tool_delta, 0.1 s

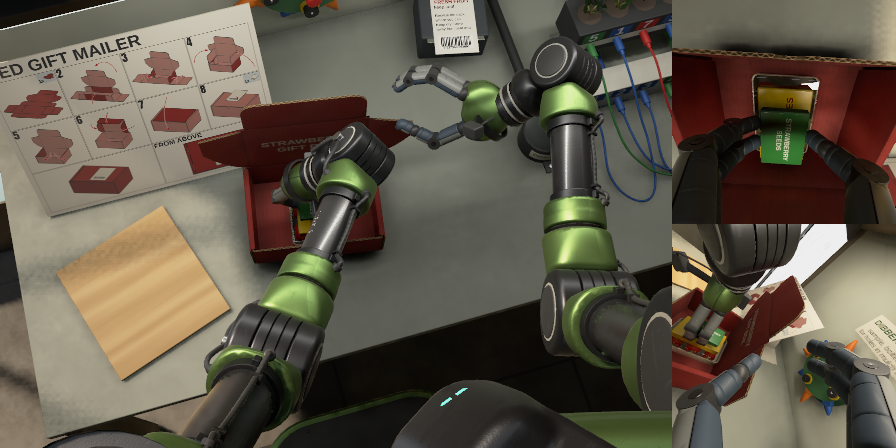R 100 1118 532, -95 24 21, -6 -78 62, 49, tips 0 -34 145, 12 33 146, -12 32 147. L -40 1292 441, 0 100 8, -100 0 -8, 46, tips 0 31 145, 12 -33 146, -12 -32 147. Base. Camera 2168, 0 95 30, 100 0 0

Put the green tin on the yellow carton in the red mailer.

R500500500500500500501t500500500i500500500m500500500 L501500504500500500498t500500500 B500500500
